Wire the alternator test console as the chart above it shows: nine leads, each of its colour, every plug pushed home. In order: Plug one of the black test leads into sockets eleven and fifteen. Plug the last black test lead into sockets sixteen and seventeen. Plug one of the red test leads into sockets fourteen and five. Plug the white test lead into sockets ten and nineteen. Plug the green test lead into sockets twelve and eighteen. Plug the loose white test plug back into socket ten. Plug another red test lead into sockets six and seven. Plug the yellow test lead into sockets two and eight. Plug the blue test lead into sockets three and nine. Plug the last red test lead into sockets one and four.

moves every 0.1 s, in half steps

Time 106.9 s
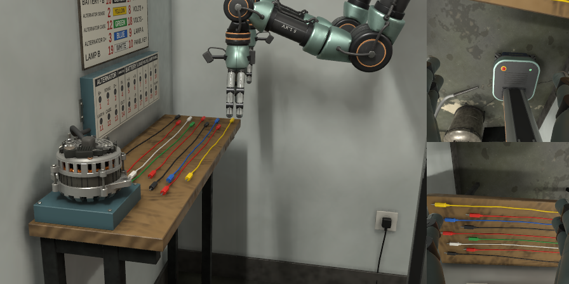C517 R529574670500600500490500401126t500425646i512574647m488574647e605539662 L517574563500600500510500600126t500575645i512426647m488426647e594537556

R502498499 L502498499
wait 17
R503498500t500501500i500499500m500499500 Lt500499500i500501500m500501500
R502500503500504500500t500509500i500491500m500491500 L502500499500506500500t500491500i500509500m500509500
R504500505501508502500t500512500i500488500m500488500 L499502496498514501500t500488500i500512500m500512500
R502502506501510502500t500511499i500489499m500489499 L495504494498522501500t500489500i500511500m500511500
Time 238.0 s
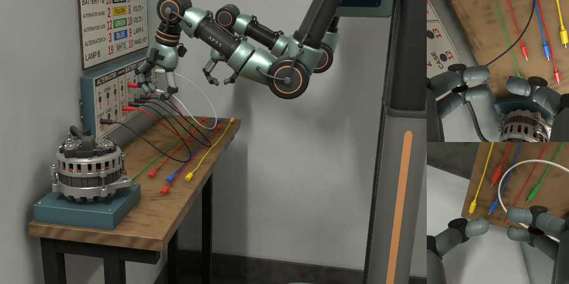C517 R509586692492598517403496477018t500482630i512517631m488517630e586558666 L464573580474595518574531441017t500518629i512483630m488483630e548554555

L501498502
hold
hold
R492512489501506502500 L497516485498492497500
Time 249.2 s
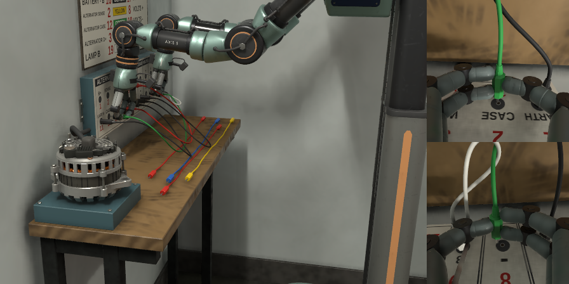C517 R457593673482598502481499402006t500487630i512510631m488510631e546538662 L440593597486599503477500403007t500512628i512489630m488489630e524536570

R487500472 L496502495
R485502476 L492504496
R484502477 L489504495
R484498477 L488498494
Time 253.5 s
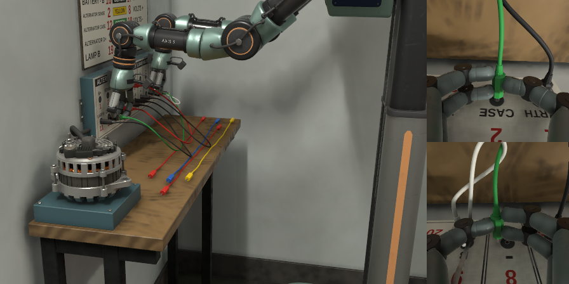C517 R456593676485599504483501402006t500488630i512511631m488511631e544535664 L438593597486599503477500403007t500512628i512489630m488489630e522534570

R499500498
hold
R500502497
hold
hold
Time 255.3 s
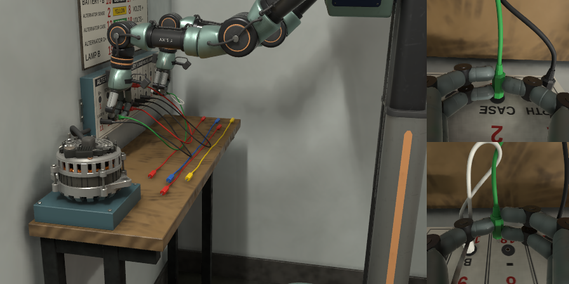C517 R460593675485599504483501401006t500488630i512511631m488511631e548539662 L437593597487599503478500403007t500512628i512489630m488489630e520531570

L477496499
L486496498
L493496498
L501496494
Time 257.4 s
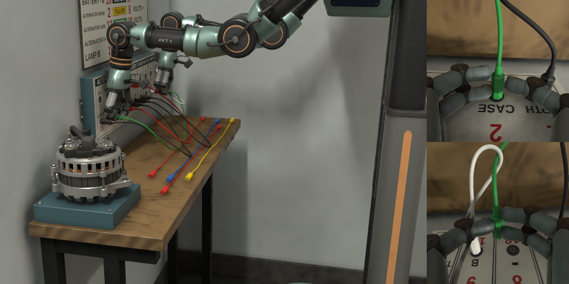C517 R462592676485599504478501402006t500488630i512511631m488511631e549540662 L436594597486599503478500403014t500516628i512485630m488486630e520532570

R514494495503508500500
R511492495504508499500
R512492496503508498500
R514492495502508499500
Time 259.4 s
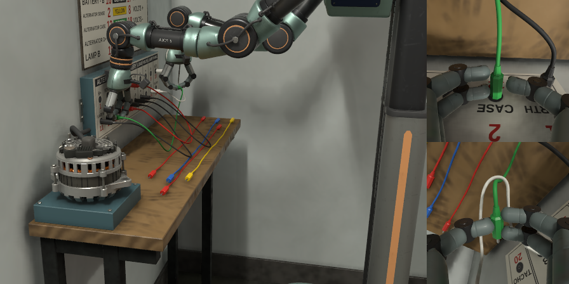C517 R473588678496600506409499458006t500488630i512511631m488511631e553544661 L436593597486599503478500403016t500517628i512484630m488484630e520532570

R512496503497538500500
R514496502497538500500
R512496503496538498500
R512496503496538498500
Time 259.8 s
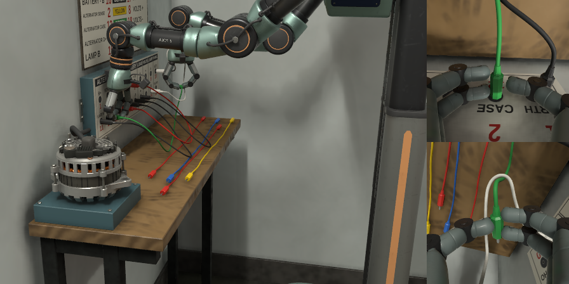C517 R475588678498600505402499482006t500488630i512511631m488511631e554544662 L436593597486599503478500403016t500517628i512484630m488484630e520532570

R512496503496536498500
R513496501496536498500
R513496501496534498500
R511496502497530500500
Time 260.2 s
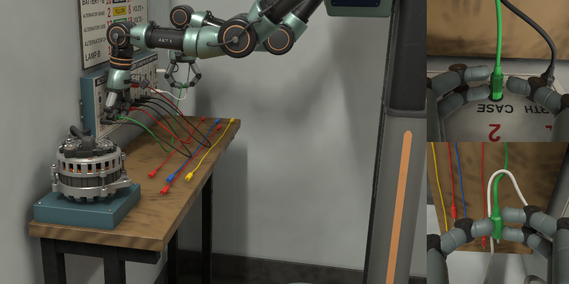C517 R478587679500600502400500508006t500488630i512511631m488511631e555544664 L436593597486599503478500403016t500517628i512484630m488484630e520532570

R508496501499522498500
R506498501499514498500
R504498499500508500500
R504498499500504500500
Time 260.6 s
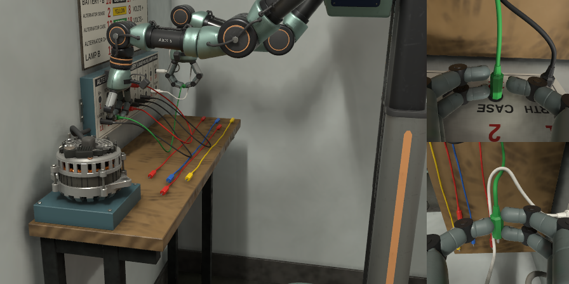C517 R479587679501600501402500520006t500488630i512511631m488511631e555545664 L436593597486599503478500403016t500517628i512484630m488484630e520532570

hold
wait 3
L503498500
L504498502
hold
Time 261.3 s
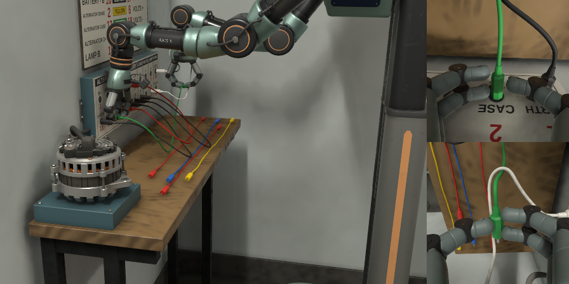C517 R479587679501600501402501520006t500488630i512511631m488511631e555545664 L436594597486599503478500403016t500517628i512484630m488484630e520532570

Lm500499500
L503496500i500499500
Lt500500501
R501496502500498500500
R501494502501490502500 Lt500500501
R500492503502480503500
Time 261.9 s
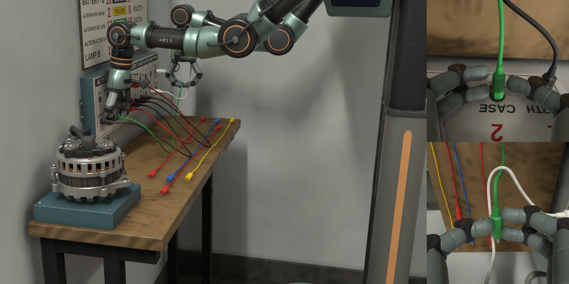C517 R478587680501600502402500517006t500488630i512511631m488511631e555545664 L436593597486599503478500403017t500518629i512483630m488483630e521532571

R498492501502472503500
R498490504504468502500
R498488504504468502500
R496488505502468503500
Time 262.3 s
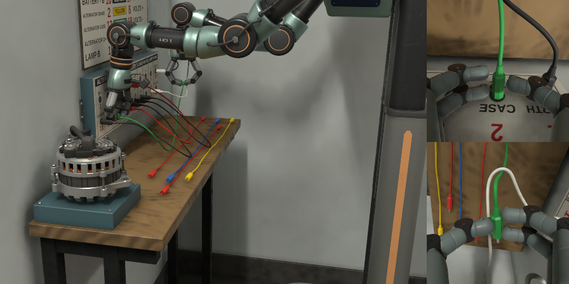C517 R477585681498600504400498493006t500488630i512511631m488511631e555545664 L436593597486599503478500403018t500518630i512483630m488483630e521532571

R496488505502466503500
R498488504504466502500
R498488504505466504500
R498490504505466504500
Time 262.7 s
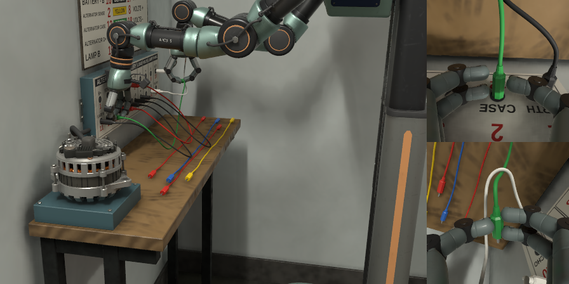C517 R476583682494600506405497469006t500488630i512511631m488511631e555545664 L436593597486599503478500403018t500518630i512483630m488483630e521532571

R498490504504466502500
R498488504504466502500
R496488505505466504500
R498488507505466504500
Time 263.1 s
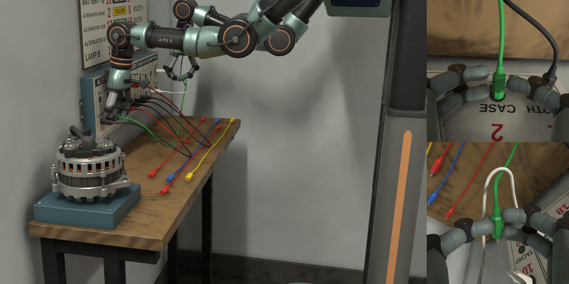C517 R475581683491599507416496446006t500488630i512511631m488511631e556545664 L436593597486599503478500403018t500518630i512483630m488483630e521532571

R498488504502466503500
R498486504502466503500
R498488504505466504500
R498486504505466504500
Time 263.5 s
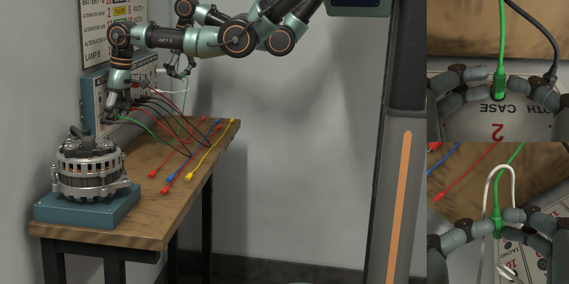C517 R474580685488599507432496427006t500488630i512511631m488511631e556545665 L436593597486599503478500403018t500518630i512483630m488483630e521532571

R498486501505466504500
R498484501505468504500
R498486501505466504500
R505498496500510500500
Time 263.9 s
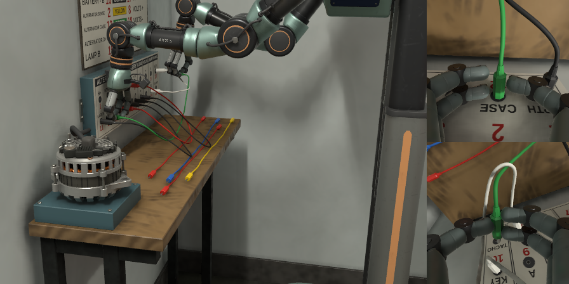C517 R473578686485599506449497414006t500488630i512511631m488511631e556546667 L436594597486599503478500403018t500518630i512483630m488483630e521532571

hold
hold
R502496496
hold
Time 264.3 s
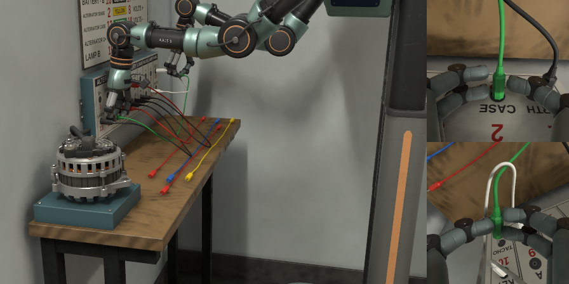C517 R474579685487599507440497420006t500488630i512511631m488511631e556545666 L436593597486599503478500403018t500518630i512483630m488483630e521532571

hold
hold
hold
R503494500498506501500
R504492505498514504500
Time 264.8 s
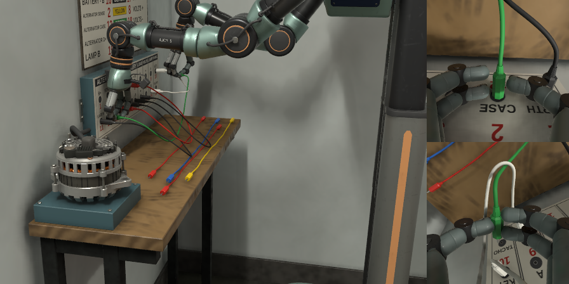C517 R473579686486599506437496422006t500488630i512511631m488511631e556545666 L436593597486599503478500403018t500518630i512483630m488483630e521532571

R504490509496516505500
R504490509496516505500
R503490508496516505500
R503490508498518504500
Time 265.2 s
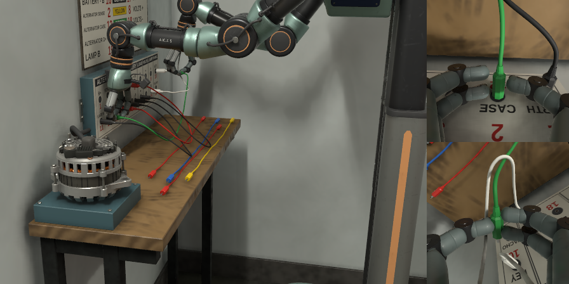C517 R474577688484599505428492431006t500488630i512511631m488511631e557546669 L436593597486599503478500403018t500518630i512483630m488483630e521532571

R504490509498518504500
R504490509496518505500
R504490509496516505500
R503490510496516505500
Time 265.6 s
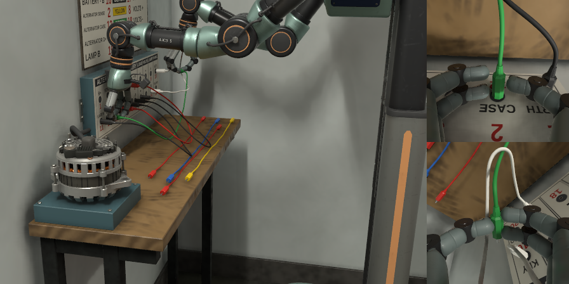C517 R474576690481598505421488440006t500488630i512511631m488511631e558546671 L436593597486599503478500403018t500518630i512483630m488483630e521532571

R503490510496516505500
R504492509497516502500
R503492508497516502500
R503490508496514505500
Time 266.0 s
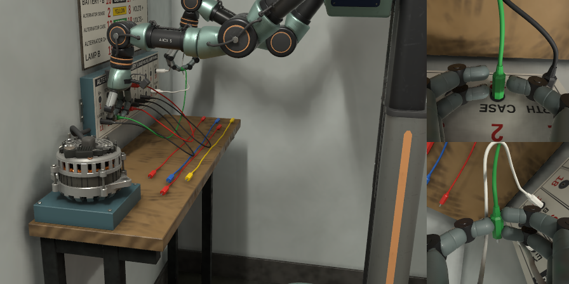C517 R474575692480598504414484451006t500488630i512511631m488511631e559546673 L436593597486599503478500403018t500518630i512483630m488483630e521532571

R505488506498510504500
R506486505500506503500
R507486502500504503500
R507486500
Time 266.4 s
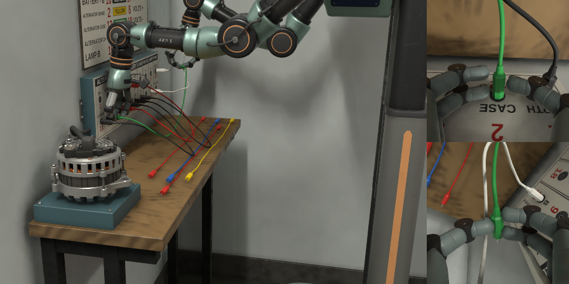C517 R475573693478597505413482455006t500488630i512511631m488511631e559547674 L436593597486599503478500403018t500518630i512483630m488483630e521532571

R507484500
R507482500
R507482500
R507482500
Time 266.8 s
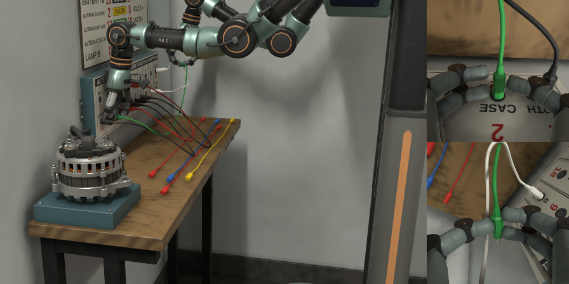C517 R475571693478597504413482455006t500488630i512511631m488511631e559547675 L436594597486599503478500403018t500518630i512483630m488483630e521532571

R509480499
R509484499
R506484501
R506482501
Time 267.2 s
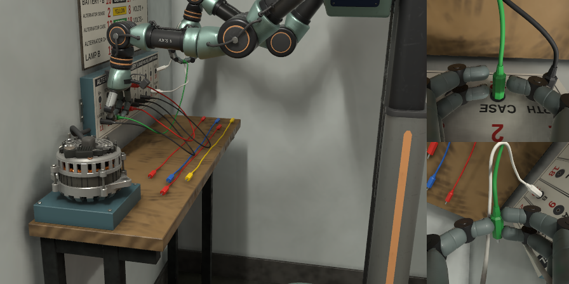C517 R476568694478598504413482455006t500488630i512511631m488511631e559546676 L436594597486599503478500403018t500518630i512483630m488483630e521532571

R507482500
R509480499501502504500
R509478499
R510478500
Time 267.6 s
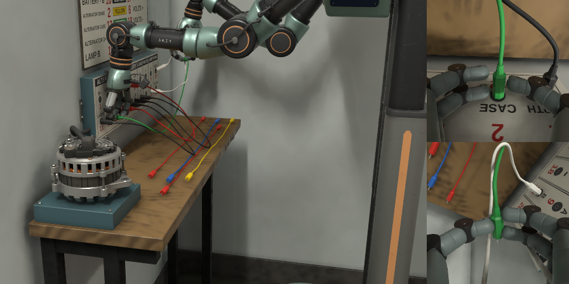C517 R477567694478597504412482456006t500488630i512511631m488511631e559546676 L436594597486599503478500403018t500518630i512483630m488483630e521532571

R503498498501500502500
hold
hold
hold
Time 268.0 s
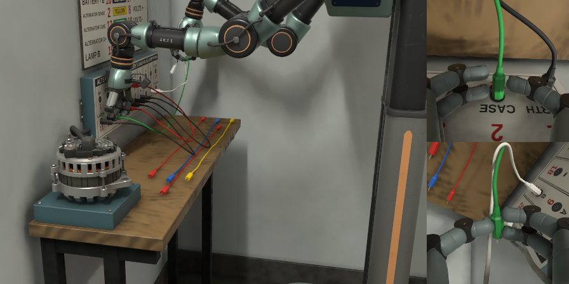C517 R477567694477597505412482456006t500488630i512511631m488511631e559546676 L436593597486599503478500403018t500518630i512483630m488483630e521532571

hold
hold
hold
R503496498
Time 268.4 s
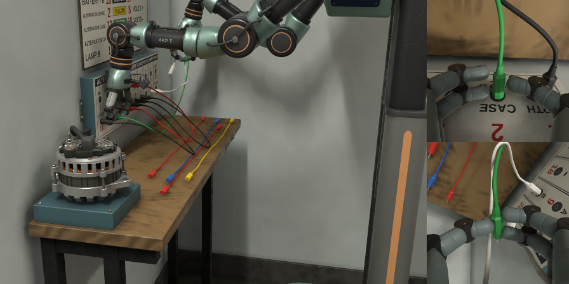C517 R477567694477597505412482456006t500488630i512511631m488511631e559546676 L436593597486599503478500403018t500518630i512483630m488483630e520532571

hold
hold
hold
hold
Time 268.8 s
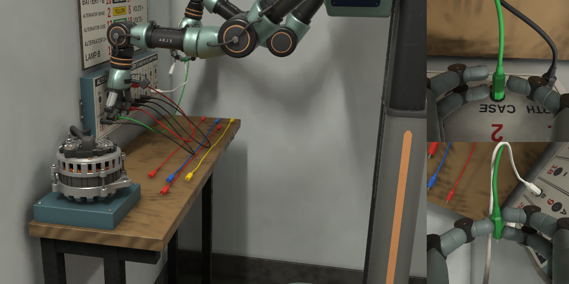C517 R477567694477597505412482456006t500488630i512511631m488511631e559546676 L436593597486599503478500403018t500518630i512483630m488483630e520532571

hold
hold
hold
R500500493503492500500
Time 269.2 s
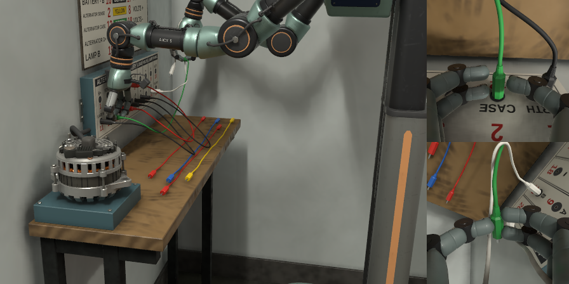C517 R477567694477597505412482455006t500488630i512511631m488511631e559546676 L436593597486599503478500403018t500518630i512483630m488483630e520532571

R495502484504482499500
R492504476504474499500
R489504471506468498500
R488506469508464497500
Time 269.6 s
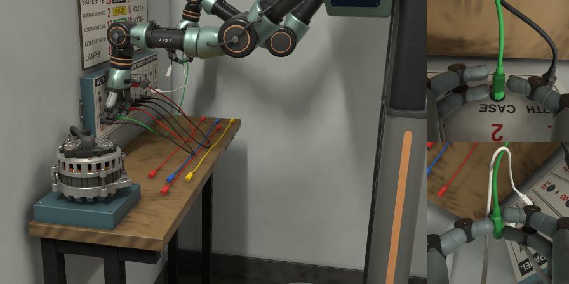C517 R474568689478597504423485438006t500488630i512511631m488511631e558546672 L436593597486599503478500403018t500518630i512483630m488483630e521532571

R487506465508462497500
R488504467508464497500
R488504467508464497500
R488504467508464497500
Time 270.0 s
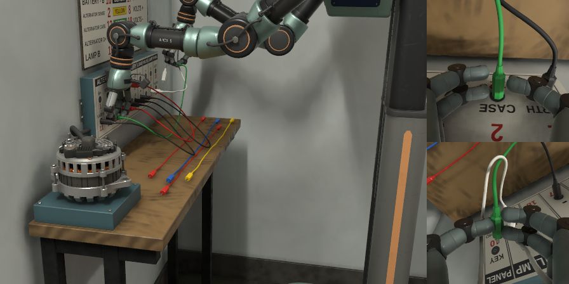C517 R471570682479598504442491419006t500488630i512511631m488511631e556545666 L436593597486599503478500403018t500518630i512483630m488483630e521532571

R488506467508462497500
R486506468508464497500
R486508468508464497500
R485512469508464497500
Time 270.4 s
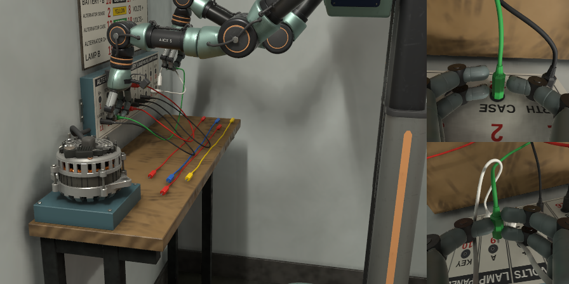C517 R468572675481598504465497406006t500488630i512511631m488511631e553543660 L436593597486599503478500403018t500518630i512483630m488483630e521532571

R483518470506466498500
R479534478504476499500
R478548487502486499500
R476554495502492499500
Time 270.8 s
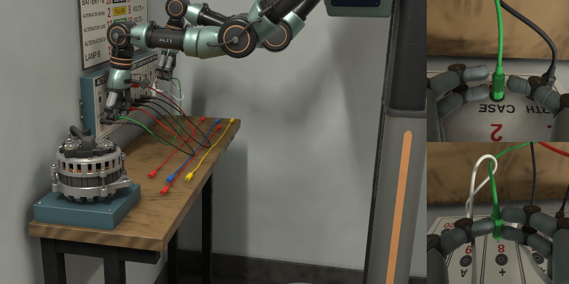C517 R463580671482598503480500402006t500488630i512511631m488511631e551542658 L436593597486599503478500403018t500518630i512483630m488483630e521532571

R477554499
R481548501
R484538502
R485530503
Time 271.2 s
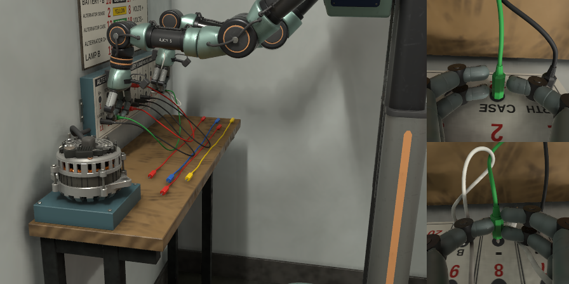C517 R459590672482598504481500402006t500488630i512511631m488511631e549540659 L436593597486599503478500403018t500518630i512483630m488483630e521532571

R487526502
R494514502
hold
R503498500
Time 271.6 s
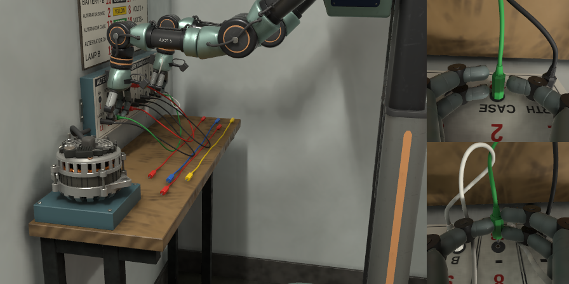C517 R457593672482598504481500402006t500488630i512511631m488511631e547539660 L436593597486599503478500403018t500518630i512483630m488483630e521532571

hold
R502498499
R497496500500500503500
R493494500501500504500
R490498503
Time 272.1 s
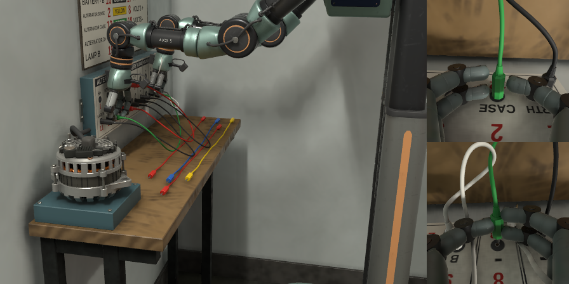C517 R456593672481598503481500402006t500488630i512511631m488511631e547538661 L436593597486599503478500403018t500518630i512483630m488483630e521532571

R490502503
R492502503
R491496501
hold
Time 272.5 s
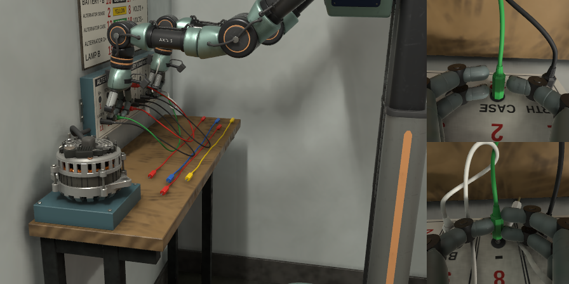C517 R454593673480598504481500402006t500488630i512511631m488511631e545537661 L436593597486599503478500403018t500518630i512483630m488483630e521532571

hold
hold
R488494501499500498500
R481494504
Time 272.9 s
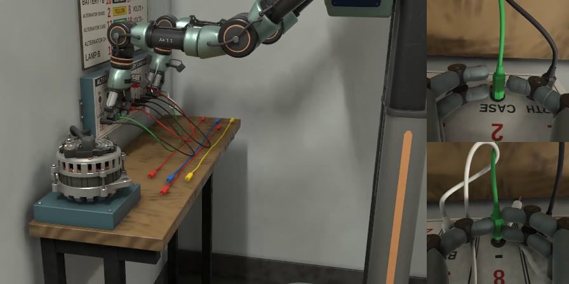C517 R454593673480598504481500402006t500488630i512511631m488510631e544536662 L436593597486599503478500403018t500518630i512483630m488483630e520532571

R476494505500500497500
R474492504
hold
R485494503500500503500
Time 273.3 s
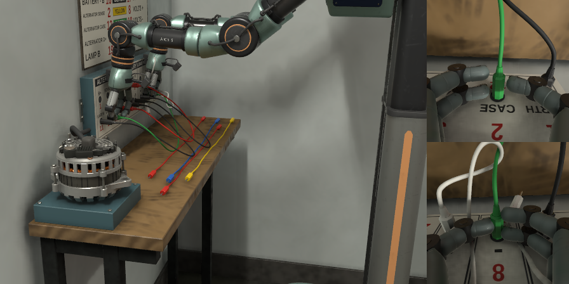C517 R452593673483598504481500402006t500488630i512511631m488510631e540531663 L437593597486599503478500403018t500518630i512483630m488483630e520532571

R491496501
R500496500
R502498499
R502498499
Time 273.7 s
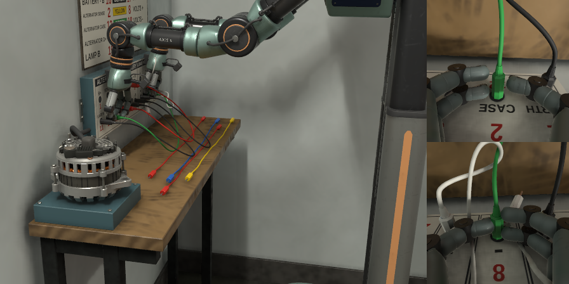C517 R452593673482598504481500402006t500488630i512511631m488511631e542533663 L436593597486599503478500403018t500518630i512483630m488483630e520532570

hold
R502498499
hold
hold
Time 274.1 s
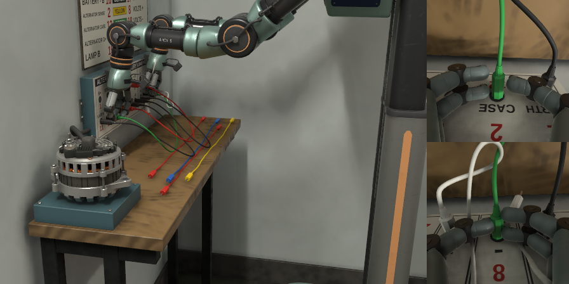C517 R452593673482598504481500402006t500488630i512511631m488511631e542534663 L436593597486599503478500403018t500518630i512483630m488483630e520532571

hold
Rt500517488m500486491 L513486498
Rt500510493i500492494m500492494 L525476494
R499498498t500500498i500501498m500502498 L539476489500496500500
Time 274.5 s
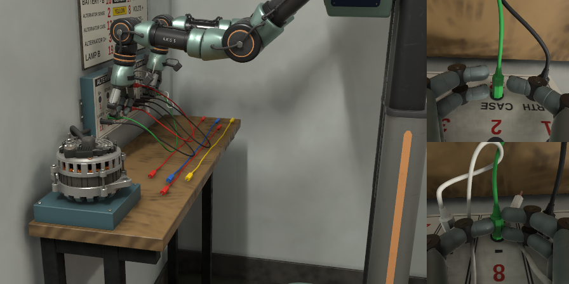C517 R452593673482598504481500402007t500487629i512512631m488511631e542534663 L439590596486599503478500402018t500518630i512483630m488483630e523535570

Rt500494500i500505499m500506499 L545480484500492500500
Ri500506500m500507501 L541488478500484500500
R502494499t500495501i500505500m500507501 L534494472500476500500
R518484494t500496501 L528500470500472500500
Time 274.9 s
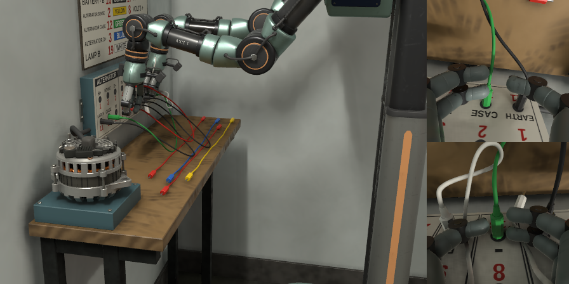C517 R452593673482598503481500402017t500482629i512517631m488516630e542533663 L446588592485599502488500401018t500518630i512483630m488483630e531542569

R536470491i500502500m500504501 L528502467501470502500
R547454490 L526500468501470502500
R545444494501502502500 L529498469501470502500
R532436496t500502500m500499500 L528498470501470502500
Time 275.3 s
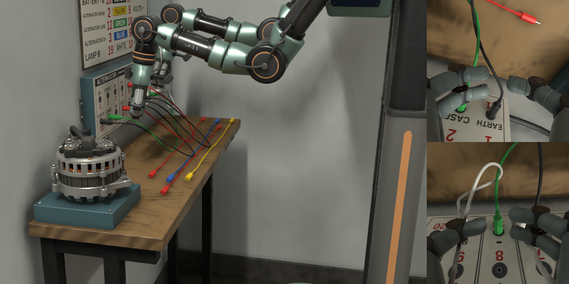C517 R460583672480598504480500402023t500480630i512519631m488520631e549540659 L453589585484599499513502401018t500518630i512483630m488483630e537547567

R520432500t500503499i500499499m500499499 L526502468500470500500
R515436511500494500500t500506498i500497499m500496499 L525502470500472500500
R520446520500486500500t500507497i500495498m500495498 L525502470500472500500
R526466536500474500500t500506497i500495498m500495498 L528500470501470502500
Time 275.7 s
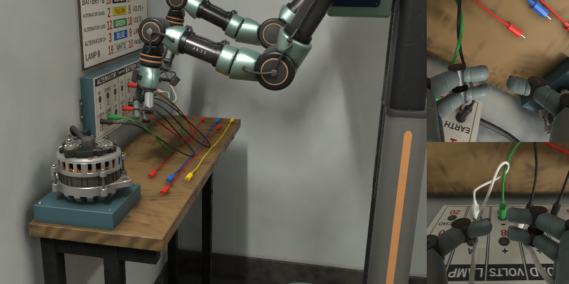C517 R464571674480598503487500401012t500486628i512515629m488516630e550541659 L457590578484599496534502406018t500518630i512483630m488483630e542550563

R528486549500466500500 L528498470501470502500
R528496556500462500500t500500501i500499500 L526498471501470502500
R530500558500460500500i500500501m500500501 L526500471500470500500
R529500553499460498500t500494503i500504502m500504502 L526502471500472500500
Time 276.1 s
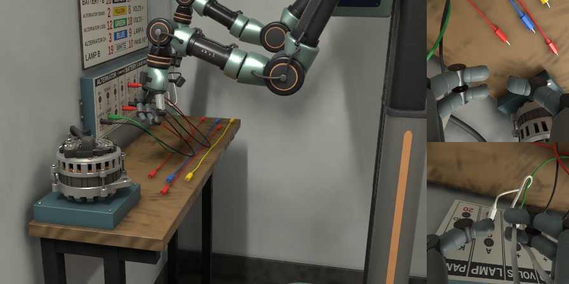C517 R470571686480598497515500401009t500487628i512514629m488514629e553543670 L463590572484598493553503416018t500518630i512483630m488483630e547553560

R528502552500460497500t500494502 L526502468500472500500
R527506547502460499500m500504502 L526500468501470502500
R527512544503460498500 L528500470501470502500
R527518540504460495500 L528500470501470502500
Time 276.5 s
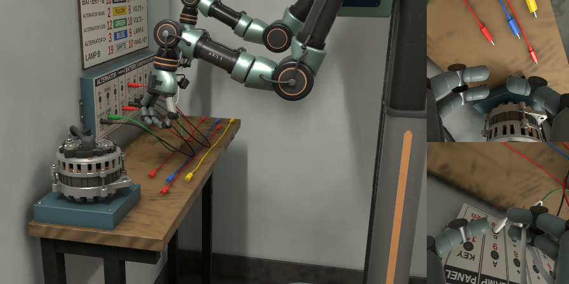C517 R475573696483598493543501410018t500482629i512517630m488518631e557543681 L468590566485598491570504429018t500518630i512483630m488483630e551555556

R526522536504460495500 L526500468501470502500
R524524532504460495500 L523500471500474500500
R524524532504462495500 L521500475500476500500
R521522529505464494500m500500499 L517500480500482500500
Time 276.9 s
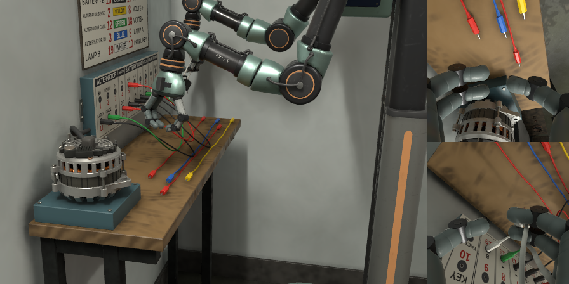C517 R479577702489599491564501423019t500482629i512517630m488519632e559543687 L472590561486598489581505442018t500518630i512483630m488483630e555556551

R519520526504468495500m500499499 L512500486500488500500
R515514521502476496500 L510498490500490500500
R512508513502484499500 L507498492
R506502505502492499500 L505498496500496500500
